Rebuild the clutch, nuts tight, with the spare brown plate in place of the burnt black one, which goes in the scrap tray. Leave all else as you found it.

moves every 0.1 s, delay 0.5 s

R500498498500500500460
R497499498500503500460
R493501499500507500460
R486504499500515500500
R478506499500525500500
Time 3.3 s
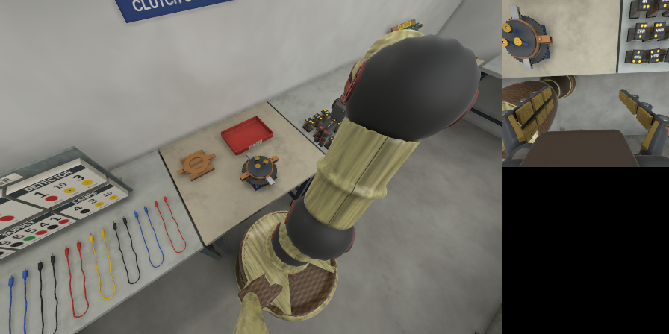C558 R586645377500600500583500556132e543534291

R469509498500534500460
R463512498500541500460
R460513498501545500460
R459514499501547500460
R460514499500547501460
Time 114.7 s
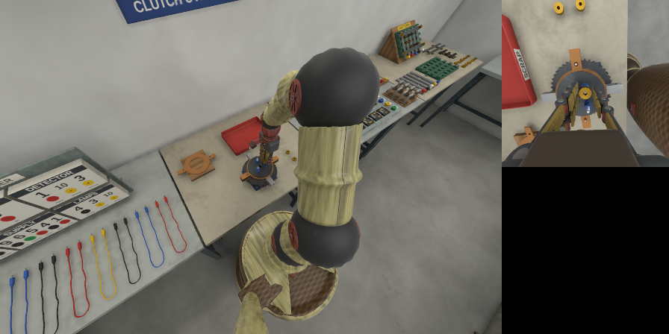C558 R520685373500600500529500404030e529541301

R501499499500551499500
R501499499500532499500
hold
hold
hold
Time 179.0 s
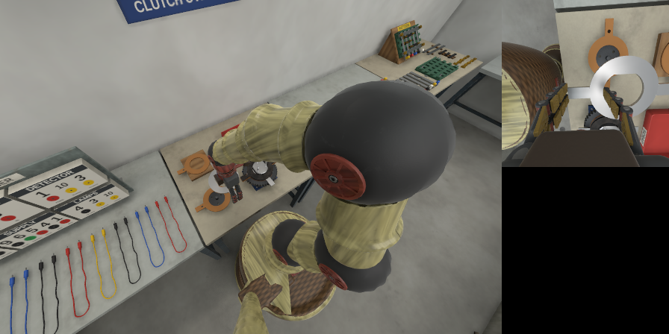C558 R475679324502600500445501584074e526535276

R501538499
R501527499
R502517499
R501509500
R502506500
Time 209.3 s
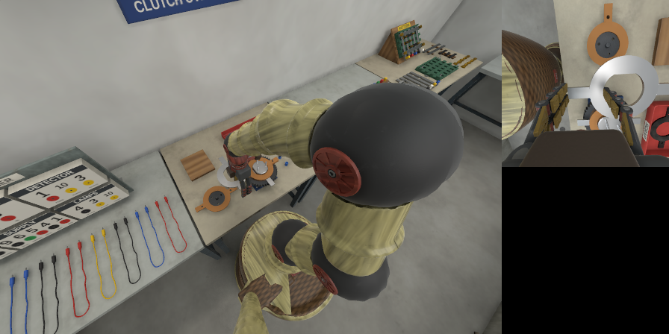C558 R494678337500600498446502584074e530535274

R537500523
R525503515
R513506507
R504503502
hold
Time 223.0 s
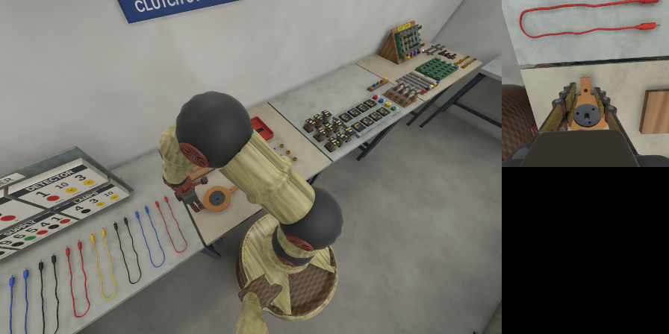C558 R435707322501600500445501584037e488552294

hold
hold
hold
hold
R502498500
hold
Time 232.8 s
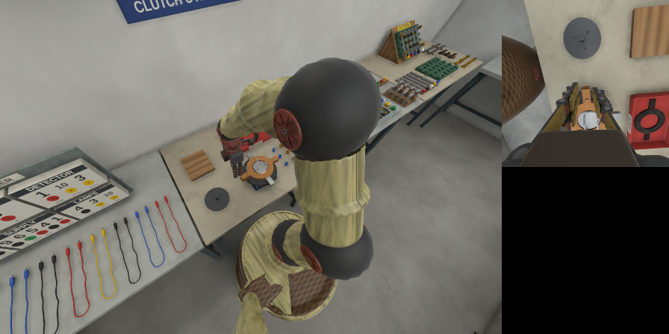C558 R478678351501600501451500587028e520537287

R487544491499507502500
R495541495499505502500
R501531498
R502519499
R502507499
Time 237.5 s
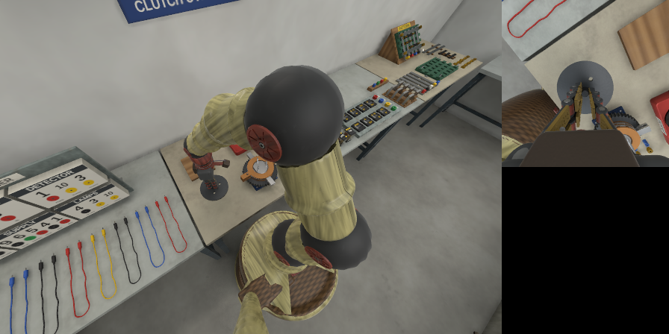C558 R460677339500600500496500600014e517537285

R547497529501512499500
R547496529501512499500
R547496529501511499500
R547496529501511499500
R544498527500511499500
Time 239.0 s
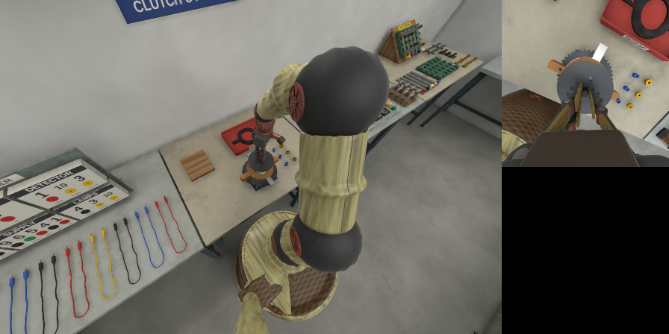C558 R513677373500600500545500589014e528538295

hold
R499496499
hold
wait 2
R501499499500501500500
R501502498
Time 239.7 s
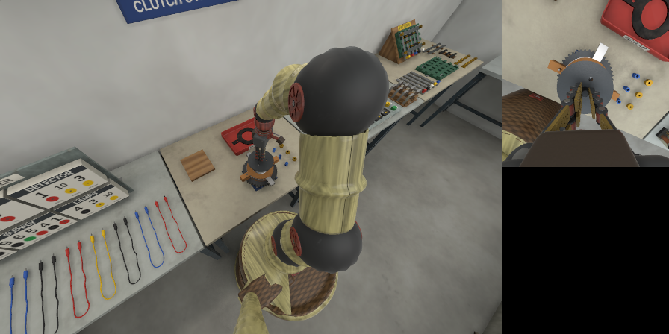C558 R513677373500600500545500589014e528538295

R501503498
R500503499
R500502499
R500501499
R500499499
hold
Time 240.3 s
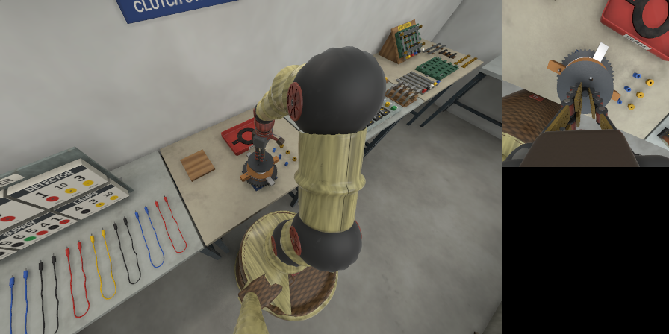C558 R513679372500600500546500589014e527539296

hold
hold
R501500499
R501505499
R500510499
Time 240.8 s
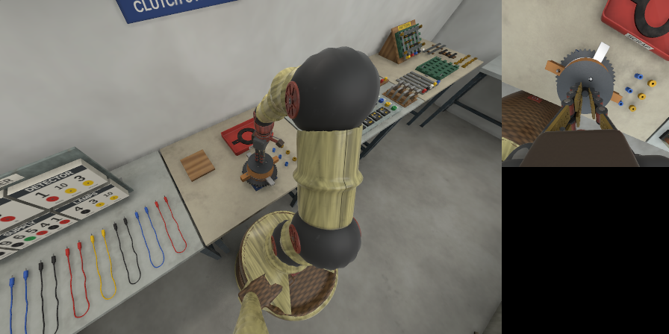C558 R513681373500600500546500589014e527540298

R500511499
R500511498
R501510498
R501507498
R500504499
R500500499
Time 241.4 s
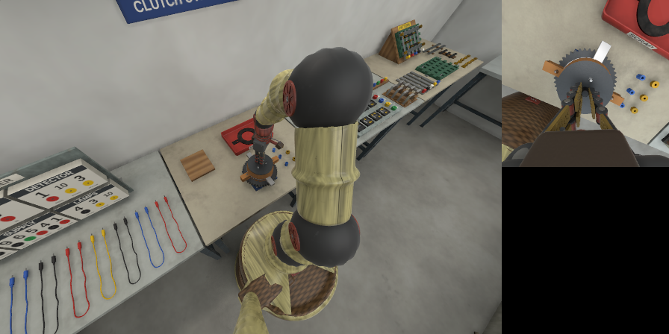C558 R513685373500600500546500589014e527541300

R500498499
hold
hold
R500500499500501500510
R500500499500501500506
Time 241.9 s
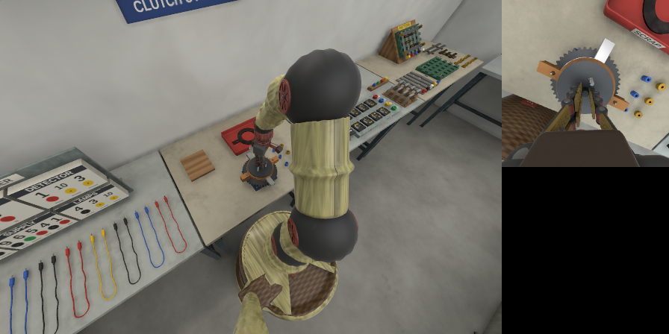C558 R513691372500600500546500589014e526543305

hold
hold
hold
hold
R501498498
hold
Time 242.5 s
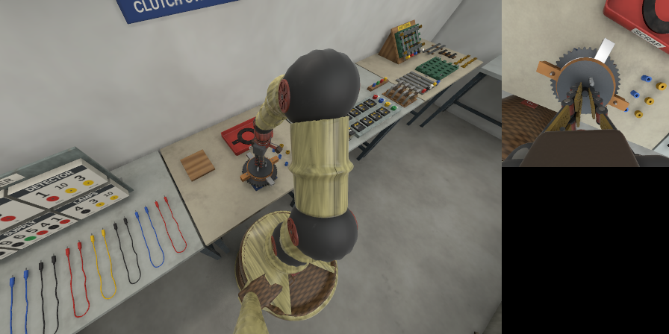C558 R513691373500600500546500589016e526543306

hold
hold
R500493499500500500508
R501485499
R501472500
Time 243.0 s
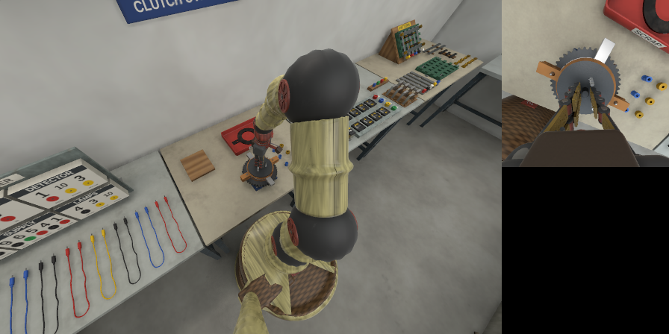C558 R513692373500600500546500589020e526543306

R504465503
R516472514500503500500
R529485527500507500500
R537495535499509500500
R539499537500509499500
R538502535500509499500
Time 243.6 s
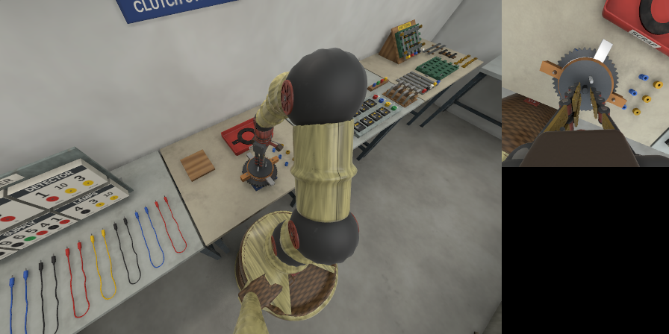C558 R513684373500600500546500589022e527540299

R537506533501510499500
R534516530501511499500
R529527526501511499500
R521538519501511499500
R513545511501511499500
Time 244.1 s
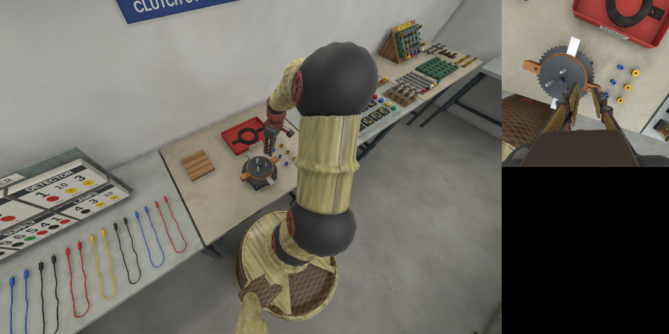C558 R529678389500600499558501582028e532543310

R506545503501509499500
R501540500501506500500
R499529498501503500500
R499518497
R500506498
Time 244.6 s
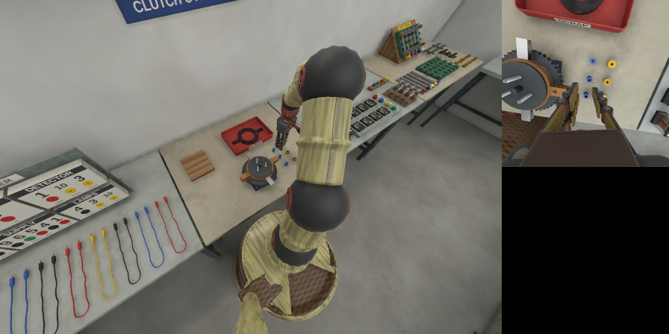C558 R543690402500600499571501570028e537551324

hold
hold
R499499499
hold
hold
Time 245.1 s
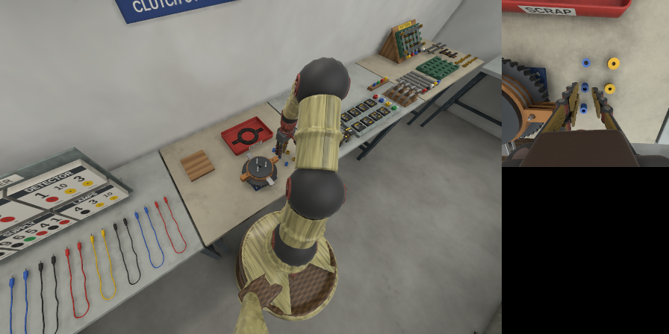C558 R545709403500600500578501563028e539560335

hold
hold
hold
hold
R500498498
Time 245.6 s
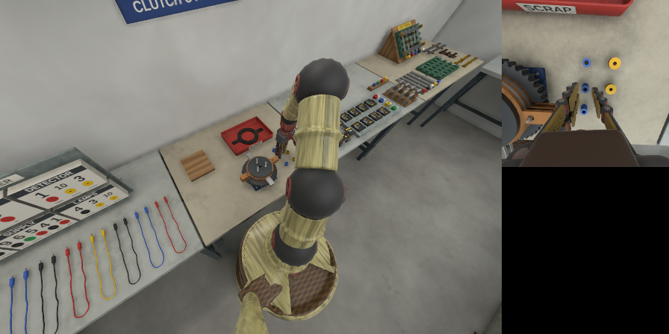C558 R545709403500600500578500563028e538561335

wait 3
R499501499
R499504499
R499509499
R500512499
R500510498
R500506498
R500502498
hold
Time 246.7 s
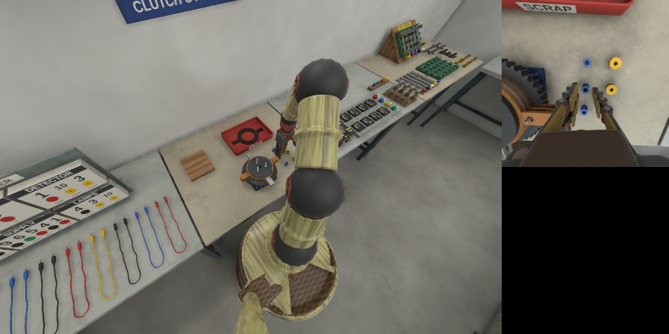C558 R544711403500600500578500563028e539562336

hold
R499498499500500500485
hold
hold
hold
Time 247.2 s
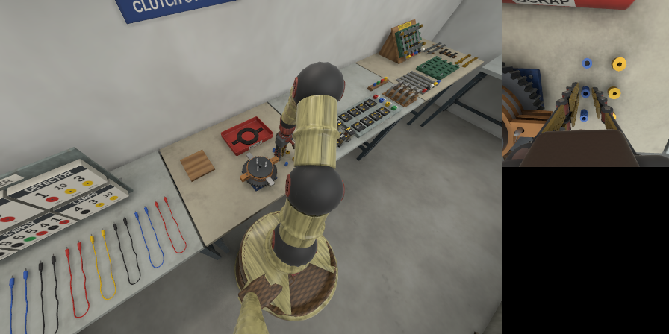C558 R545715403500600500578500563028e539564338

hold
hold
hold
hold
hold
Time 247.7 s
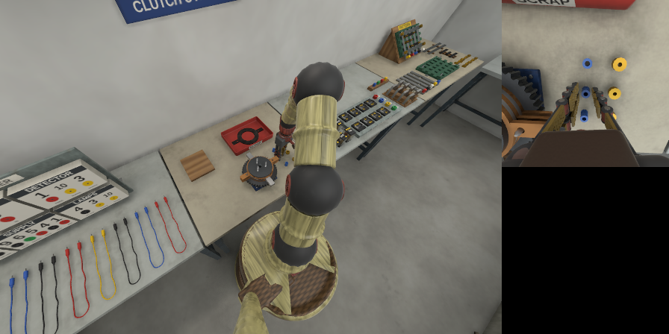C558 R544715403500600500578500563025e539564338

R500498499500500500495
hold
hold
hold
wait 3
R500493498
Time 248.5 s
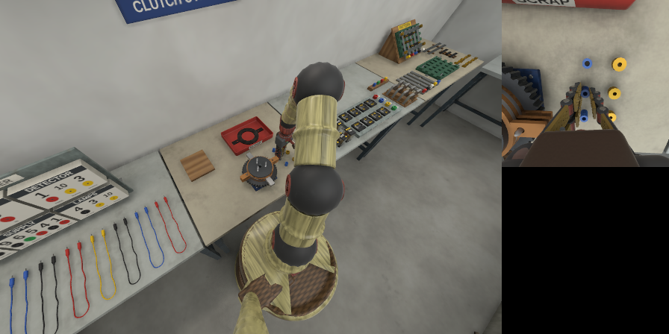C558 R544715403500600500578501563016e539564338

R500485498
R500471499501502500500
R500460499500504500500
R500451499500506500500
R499449498499507500500
R496447498499508500500
R492449494499509500500
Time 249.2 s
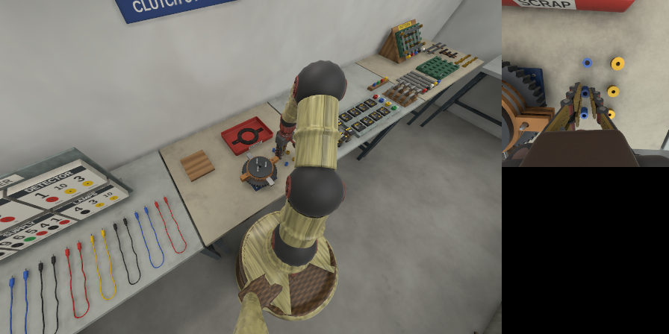C558 R544710403500600500578500562016e538561334

R481458486500510500500
R469469478500511500500
R460482472499510500500
R457492470499508500500
R457499469499508500500
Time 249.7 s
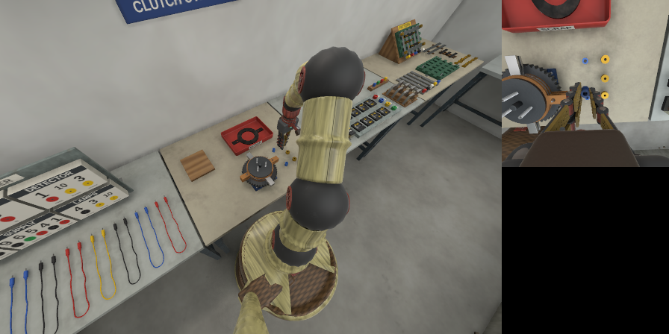C558 R543683402500600500586500551016e536548320

R458500469500508501500
R461501471500507501500
R466502475499506501500
R477506483499504501500
R489509492
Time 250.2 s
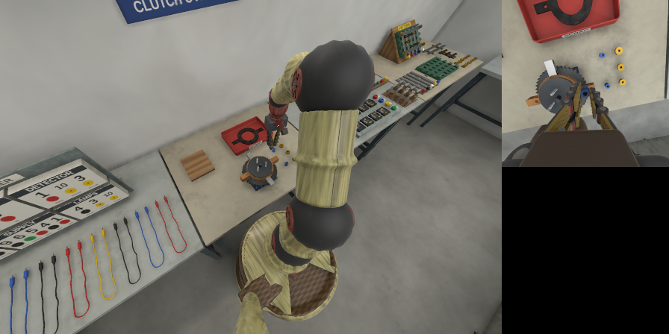C558 R523675389501600500594499535016e530541306

R497506497500501501500
hold
hold
hold
R500499499
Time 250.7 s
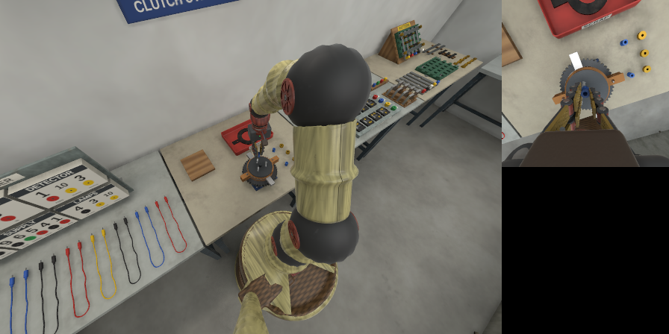C558 R509678379501600500596499527016e526540302

R500500500
hold
hold
hold
R501502498
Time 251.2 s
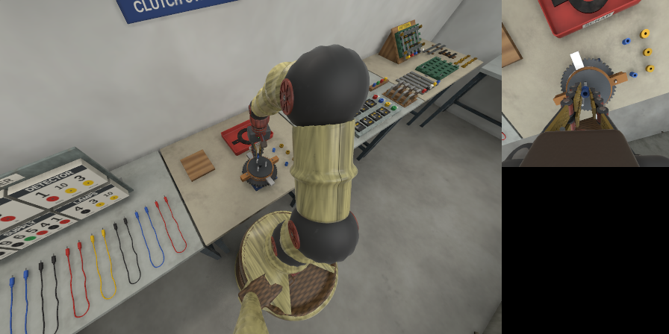C558 R509678378500600500597500526016e526540301

R502505498
R501506499
R501506499
R501510499
R501513498
R500515499
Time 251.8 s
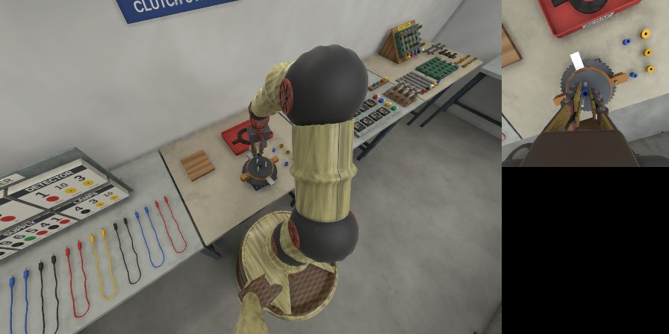C558 R509680378500600500597500526016e525541302

R500515499
R500513499
R501508499
R501503499
hold
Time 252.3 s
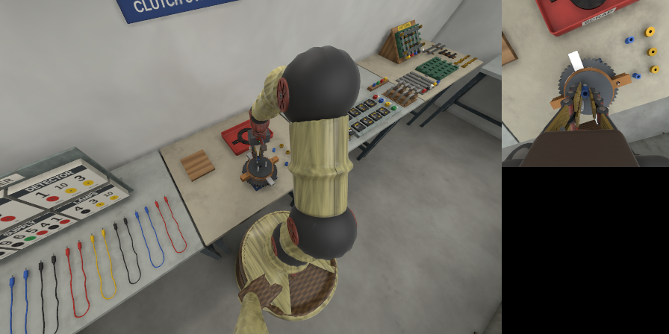C558 R509686378500600500597500526016e525543306

hold
R500499498500500500512
hold
hold
hold
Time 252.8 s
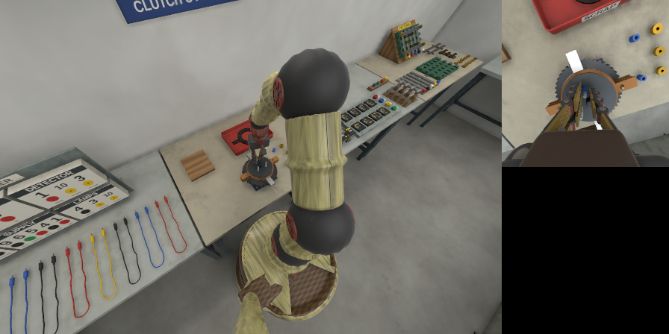C558 R509691378500600500597500526016e524545309

hold
hold
hold
hold
hold
hold
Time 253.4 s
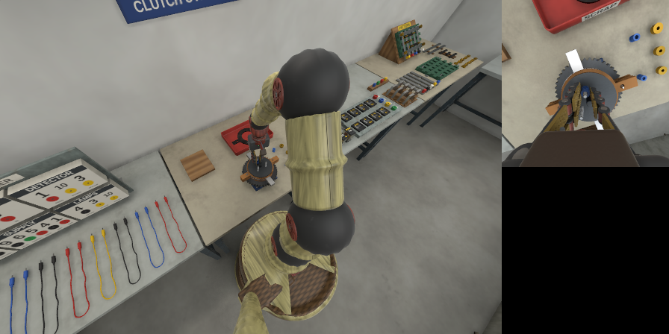C558 R509691378500600500597500526027e524545309

hold
hold
R501498499
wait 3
R500492499
R501485500
R503473500
R508466500
R523473505500502500500
R540487510499504500500
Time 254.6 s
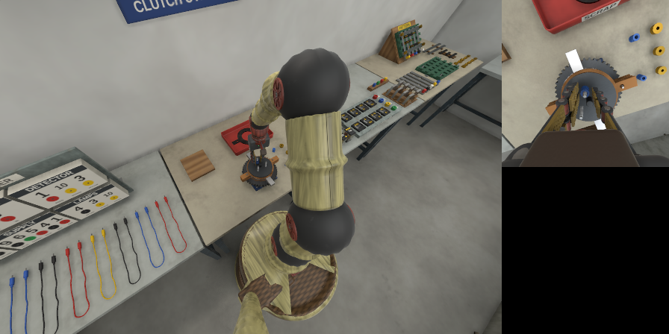C558 R509691378500600500597500526028e524545309

R550497513499504500500
R552499514500504500500
R551502513500505499500
R550506512500505499500
R546516511500505499500
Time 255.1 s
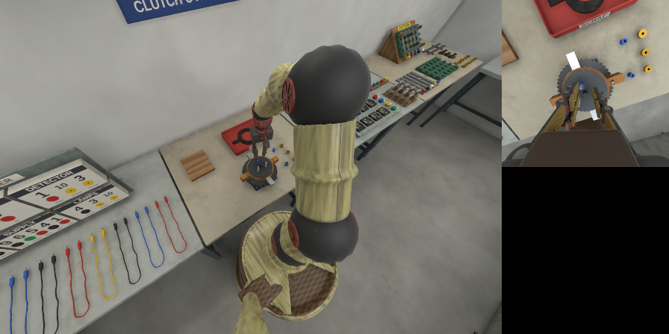C558 R514679380500600501597500525028e527540302

R540526510501506499500
R530538507501506498500
R519545503501506498500
R509546500500504499500
R503540499501503499500
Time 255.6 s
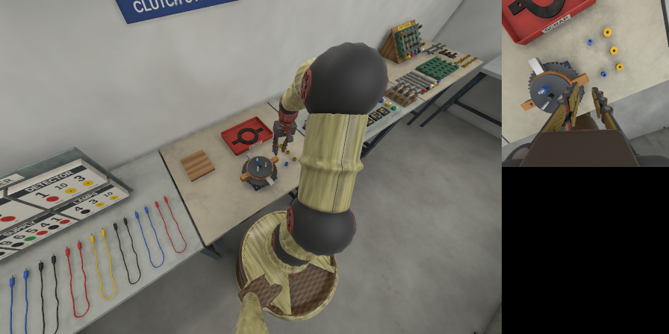C558 R539679387499600499599501517028e535542308

R500529498501502499500
R499517498
R500507498
R500501499
R500499499
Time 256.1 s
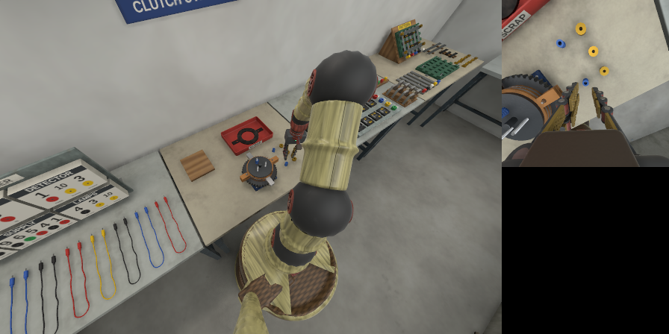C558 R553699390499600499600501507028e541552322

hold
hold
hold
R499501499
R499505499
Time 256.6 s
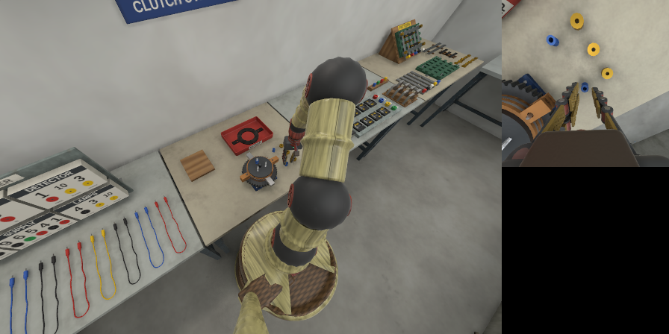C558 R553709390500600500600500506028e542556327

R499510499
R500512499
R500510499
R500506499
R499502498
R499500498
hold
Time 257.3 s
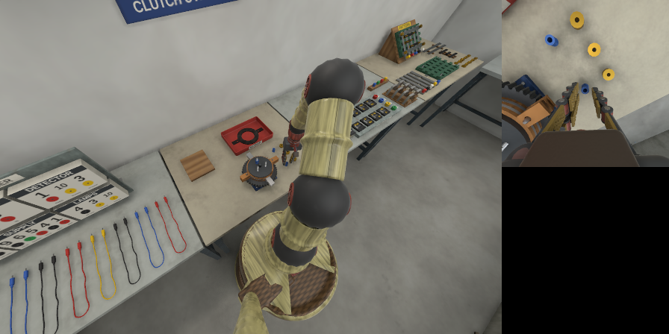C558 R553712391500600500600500506028e543559330

R500498499
R500498499500500500485
hold
hold
R500498499
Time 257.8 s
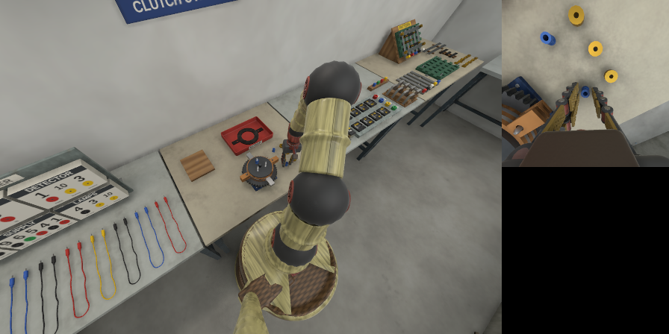C558 R553715390500600500600500506028e543560331

hold
hold
hold
R500498499500500500494
hold
hold
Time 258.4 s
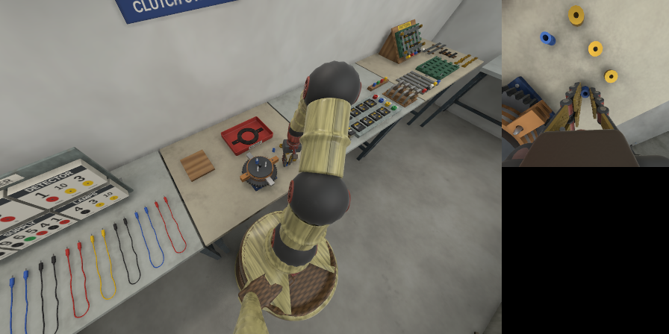C558 R553715390500600500600500506017e543560331

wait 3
R500492499
R500483499
R499469499500501500500
R499457498500502500500
R500448498500503500500
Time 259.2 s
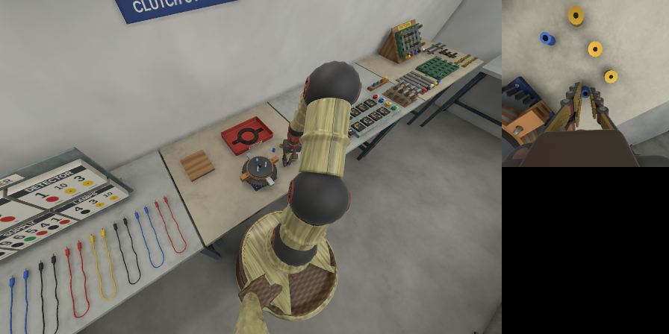C558 R553715391500600500600500506016e543560332

R499444498500504500500
R493445496500504500500
R485449491499505500500
R472462484499505500500
R460476477499505501500
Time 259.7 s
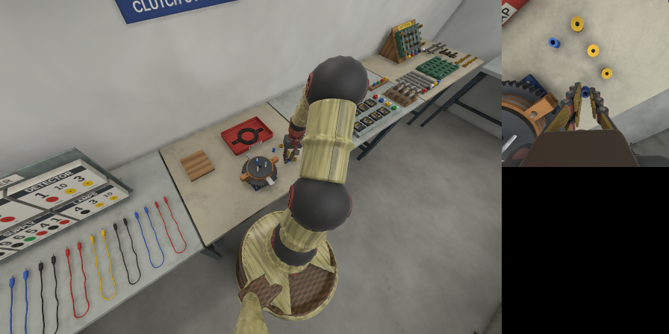C558 R553701390500600500600500504016e541551321

R453489473499504501500
R451495472500504501500
R451499471500504501500
R451499472499504501500
R454500473499504501500
